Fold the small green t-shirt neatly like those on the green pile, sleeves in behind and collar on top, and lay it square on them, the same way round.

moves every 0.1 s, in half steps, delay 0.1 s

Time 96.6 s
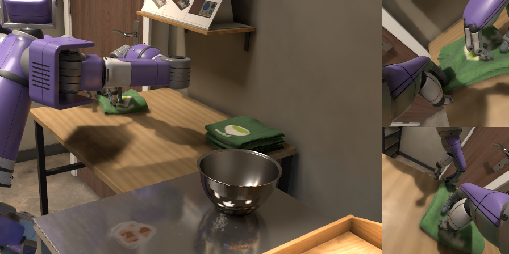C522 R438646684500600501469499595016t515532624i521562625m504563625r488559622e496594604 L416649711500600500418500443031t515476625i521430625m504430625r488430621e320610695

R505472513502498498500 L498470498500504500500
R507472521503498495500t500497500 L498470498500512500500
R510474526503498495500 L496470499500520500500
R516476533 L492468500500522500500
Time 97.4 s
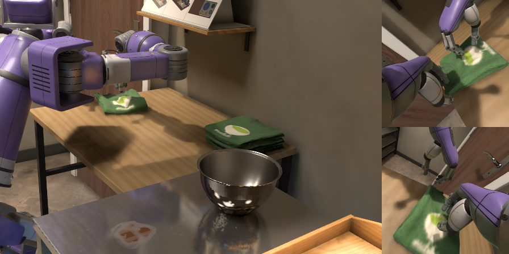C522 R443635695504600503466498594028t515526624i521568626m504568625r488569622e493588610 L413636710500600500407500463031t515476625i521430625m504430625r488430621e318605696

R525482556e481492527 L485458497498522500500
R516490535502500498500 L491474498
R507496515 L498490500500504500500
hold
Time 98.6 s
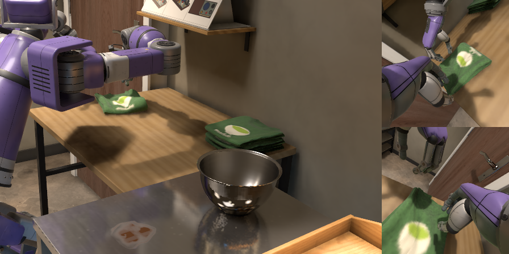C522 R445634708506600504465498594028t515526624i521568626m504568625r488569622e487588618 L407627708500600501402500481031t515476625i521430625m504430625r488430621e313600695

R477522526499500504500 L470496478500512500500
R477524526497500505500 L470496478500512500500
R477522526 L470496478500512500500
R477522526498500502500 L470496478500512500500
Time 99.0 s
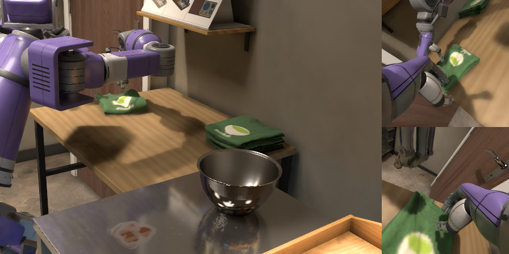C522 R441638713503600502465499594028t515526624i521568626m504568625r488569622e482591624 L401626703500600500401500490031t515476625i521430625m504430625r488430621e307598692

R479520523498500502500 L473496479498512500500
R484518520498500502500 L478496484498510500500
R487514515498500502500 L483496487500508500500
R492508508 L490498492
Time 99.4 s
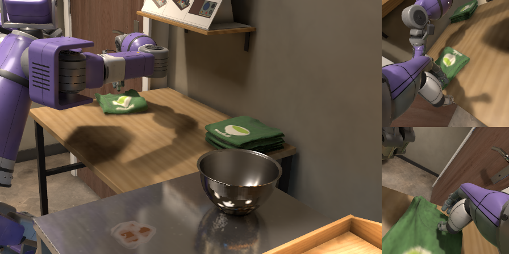C522 R436642718501600501465500594028t515526624i521568626m504568625r488569622e477594628 L396626699500600500400500497031t515476625i521430625m504430625r488430621e301596688

hold
hold
hold
R500506500
R500512500
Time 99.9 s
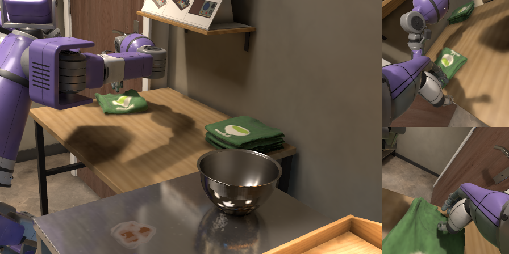C522 R435644719500600500465500594028t515526624i521568626m504568625r488569622e476594630 L394625698500600500400500500031t515476625i521430625m504430625r488430621e300596687

R500516502498500500500
R500518502
R500520500498500498500e497500503
R500520500498500498500
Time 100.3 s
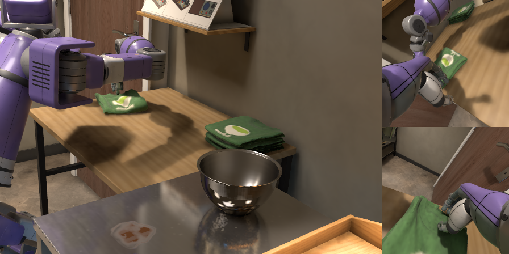C522 R435647719500600499465501594028t515526624i521568626m504568625r488569622e475596630 L394625698500600500400500500031t515476625i521430625m504430625r488430621e300596687

R500518502
R500520502498500500500
R500516500498500498500
R500512500
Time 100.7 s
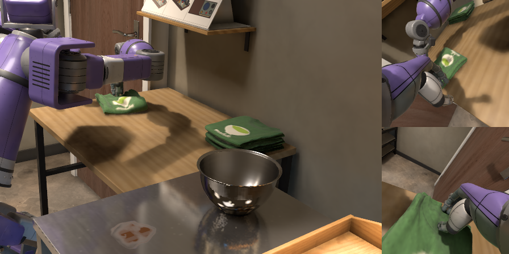C522 R435651720501600498465502594028t515526624i521568626m504568625r488569622e474597631 L394625698500600500400500500031t515476625i521430625m504430625r488430621e300596687

R500508500
hold
hold
R502502500t500501500i500498499m500499500r500499500
R502502498t500505500i500494500m500495500r500495500
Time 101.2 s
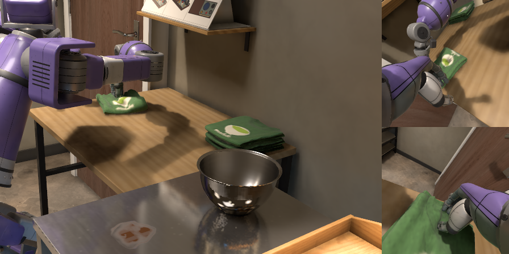C522 R435653719501600497465503594028t515525624i521568626m504568625r488569622e474598631 L394625698500600500400500500031t515476625i521430625m504430625r488430621e300596687

R503502495
R503502493t500505500m500495500r500495500
Rt500505500i500494500m500495500r500495500
R503504495t500504500i500494500m500495500r500495500
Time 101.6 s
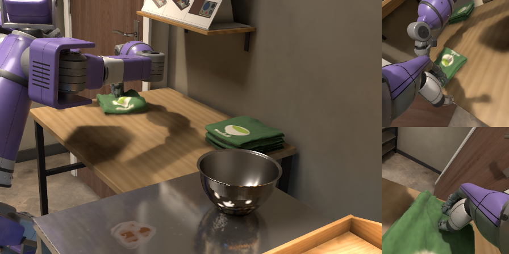C522 R435653718501600497465503594018t515530624i521563626m504563625r488563622e475598630 L394625698500600500400500500031t515476625i521430625m504430625r488430621e300596687

R503504495t500505500i500493500m500495500r500494500
R503504493t500505500i500493499m500495500r500494500
Rt500505500i500493499m500495500r500494500
R501504496t500505500i500493499m500495500r500494500
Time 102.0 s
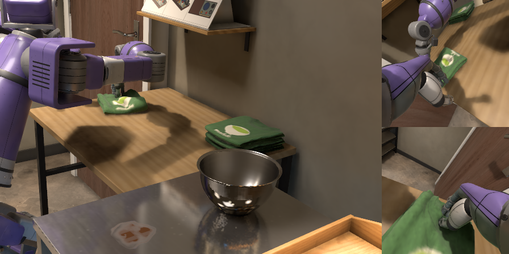C522 R436653718501600497465503594009t515533625i521556626m504558625r487557622e476598629 L394625698500600500400500500031t515476625i521430625m504430625r488430621e300596687

R501504496t500506500m500495500r500494500
R502504498t500507500i500494499m500495500r500494499
Rt500508499i500494498m500494499r500494499
Rt500503499i499497499m500493499
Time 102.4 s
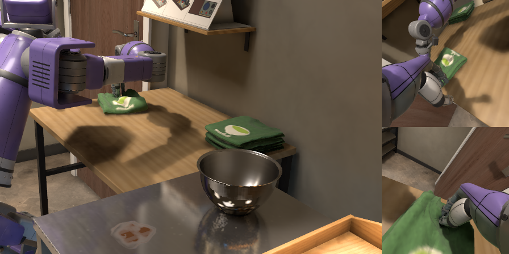C522 R436652717501600497465503594002t515536626i522552626m504553626r487550622e476598629 L394625698500600500400500500031t515476625i521430625m504430625r488430621e300596687

Rt501516495i499491497m500495497r500498500
Rt503526490i498485494m500493496
Rt504535484i498480491m501491494
Rm501491495
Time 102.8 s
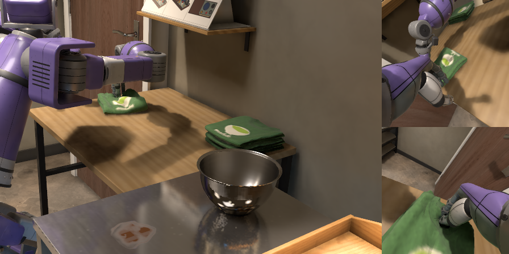C522 R436652717501600497465503594000t515537626i523551626m503551626r487547622e476598629 L394625698500600500400500500031t515476625i521430625m504430625r488430621e300596687

Rm501490495
Rt504533485
hold
Rm502491495
Ri499480491
R502502500
R502494500
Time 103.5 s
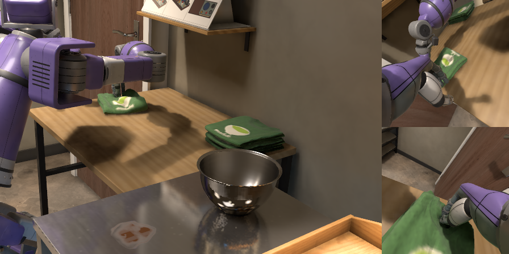C522 R436652717501600497465503594000t514539625i520552626m503551626r487547622e476598629 L394625698500600500400500500031t515476625i521430625m504430625r488430621e300596687

R502488498
R502480498
R501474496
R501472496
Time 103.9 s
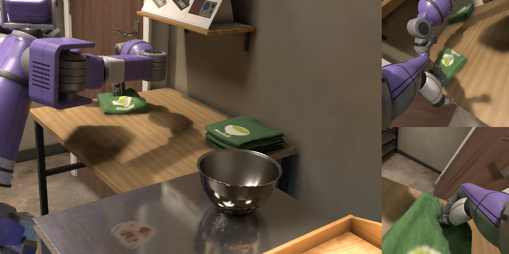C522 R436650717501600497465503594000t515539625i522552626m504551625r487547622e477596629 L394625698500600500400500500031t515476625i521430625m504430625r488430621e300596687

R503470493
R503466493500500502500
R502464491502500502500
R504466489e512476489
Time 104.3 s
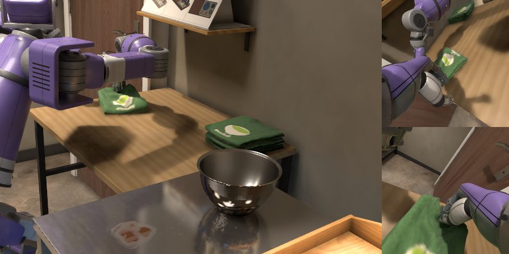C522 R437643715501600497465503594000t516539625i522552626m504550625r487547622e478593628 L394625698500600500400500500031t515476625i521430625m504430625r488430621e300596687

R504466489
R502464489500502502500
R503466487502502502500
R505464487
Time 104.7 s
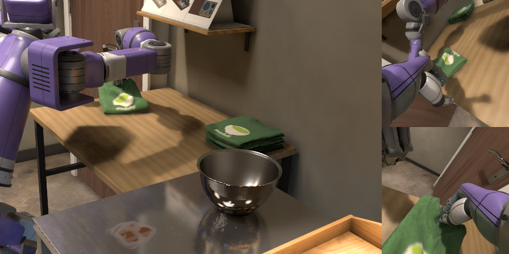C522 R437636713500600498466502594000t516539625i522552626m504550625r487547622e481589625 L394625698500600500400500500031t515476625i521430625m504430625r488430621e300596687

R505464485
R506464482500502500500
R505470485
hold
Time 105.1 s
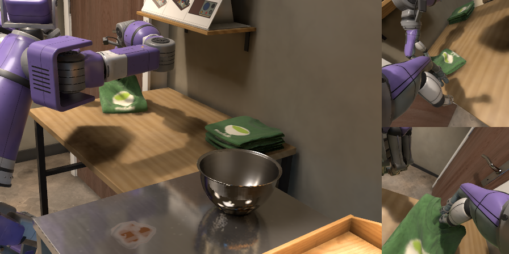C522 R438629710500600500466500594000t516539625i522552626m504550625r487547622e483586622 L394625698500600500400500500031t515476625i521430625m504430625r488430621e300596687

R500496498
hold
hold
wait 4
R504482491
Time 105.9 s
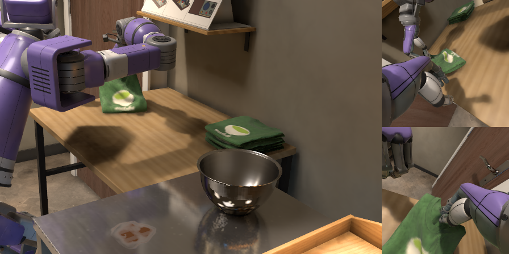C522 R438627709500600499467501594000t516539625i522552626m504550625r487547622e484585622 L394625698500600500400500500031t515476625i521430625m504430625r488430621e300596687

R506466480502502500500
R508458474e516474478
R508462472e515472476
R510462473
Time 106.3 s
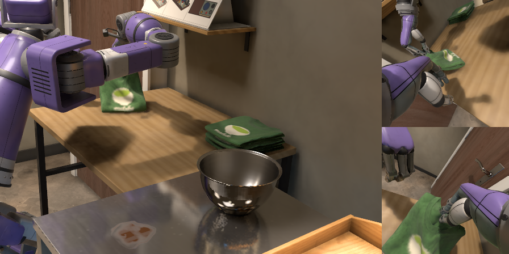C522 R440620705500600501468500595000t516539625i522552626m504550625r487547622e486582619 L394625698500600500400500500031t515476625i521430625m504430625r488430621e300596687

R510464471
R510464469498502500500
R510462469
R510464469500504500500
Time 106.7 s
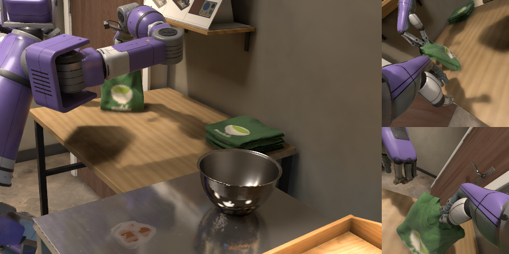C522 R442612698500600500468500595000t516539625i522552626m504550625r487547622e489577614 L394625698500600500400500500031t515476625i521430625m504430625r488430621e300595687

R511464467500506500500
R511464465
R510462463498504500500
R512464462498506500500
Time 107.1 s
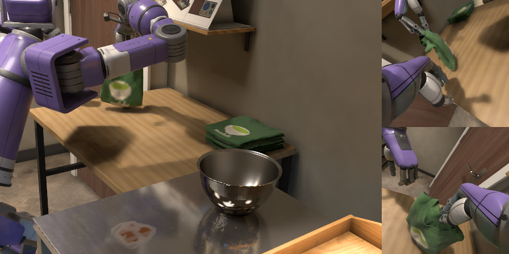C522 R444604691500600500471500596000t516539625i522552626m504549625r487547622e492574608 L394625698500600500400500500031t515476625i521430625m504430625r488430621e300595687

R512466462500506500500
R514472460500506500500
R516476460500508500500
R517480457500510500500e513486458
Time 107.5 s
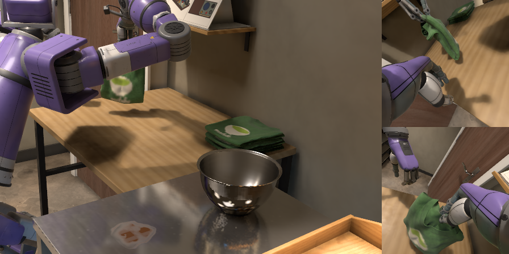C522 R447598683500600500476500597000t516539625i522552626m504550625r487547622e495571602 L394625698500600500400500500031t515476625i521430625m504430625r488430621e300595687

R519484455498512500500e511486459
R521486454498514500500e513492456
R524486452500516500500e512492452
R524488452500514500500
